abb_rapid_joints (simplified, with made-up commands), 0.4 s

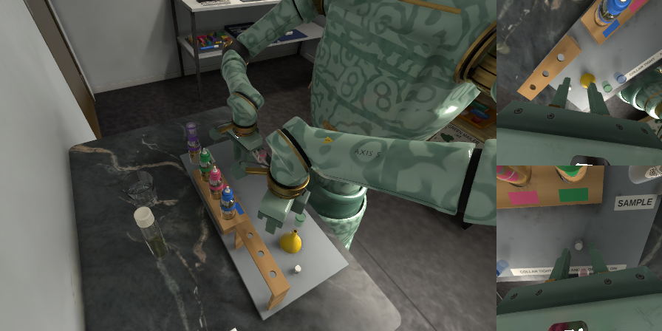R joints 53 27 -73 108 90 -117 101, 386 -90 54, 0 0 -100, 20 -98 0, 34. L joints 106 38 -119 109 111 -77 37, 448 176 152, 1 -1 -100, -82 -57 0, 34. Torso joints 322. Base. Camera 645 370 607, -35 -57 -74, -88 47 6
T_ROB_R: MoveAbsJ [53.0,27.2,-73.5,108.2,90.1,-117.2,101.1], v10, fine, tool0;
T_ROB_R: g_MoveTo 34.4;
T_ROB_L: MoveAbsJ [106.5,37.9,-118.6,109.2,110.8,-77.4,36.6], v10, fine, tool0;
T_ROB_L: g_MoveTo 33.9;
Set_torso [322.2];
Set_base [0.0,0.0,0.0];

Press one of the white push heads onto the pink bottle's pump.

T_ROB_R: MoveAbsJ [53.0,27.2,-73.5,108.1,90.1,-117.2,101.1], v10, fine, tool0;
T_ROB_L: MoveAbsJ [102.6,50.2,-122.9,114.3,101.0,-73.5,41.3], v300, fine, tool0;
